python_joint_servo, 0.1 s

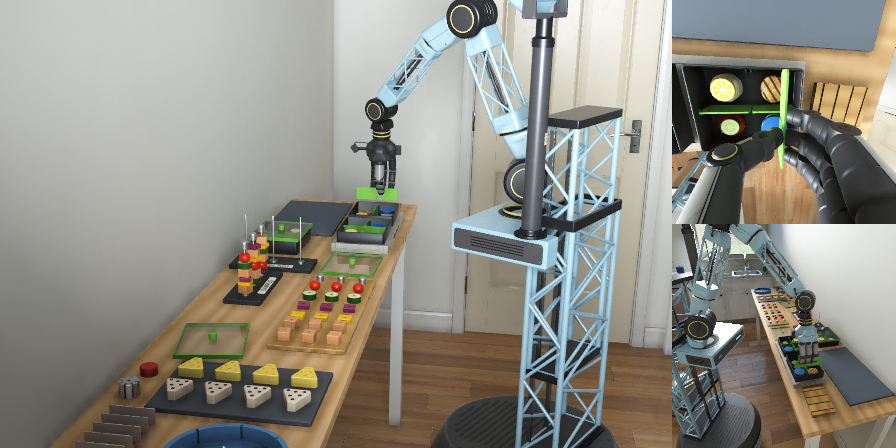R joints -24 18 -25 121 0 39 63, 607 -18 1004, 8 -13 -99, 46 -88 15, 0, tips 0 -11 174, 30 8 177, 0 8 177, -30 8 177. Torso joints 478. Base. Camera -1100 2314 1688, 61 -75 -27, -77 -63 0
arm.servo_j([-0.421, 0.306, -0.443, 2.109, -0.008, 0.676, 1.099])
arm.gripper.move(0.000)
arm.move_thumb(0.000, -0.011, 0.174)
arm.move_index(0.030, 0.008, 0.177)
arm.move_middle(0.000, 0.008, 0.177)
arm.move_ring(-0.030, 0.008, 0.177)
torso.move(0.478)
base.move(0.000, 0.000, 0.000)

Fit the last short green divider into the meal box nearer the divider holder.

arm.servo_j([-0.480, 0.292, -0.431, 2.145, -0.017, 0.666, 1.165])
arm.move_thumb(0.000, 0.020, 0.155)
arm.move_index(0.030, -0.009, 0.169)
arm.move_middle(0.000, -0.009, 0.169)
arm.move_ring(-0.030, -0.008, 0.169)
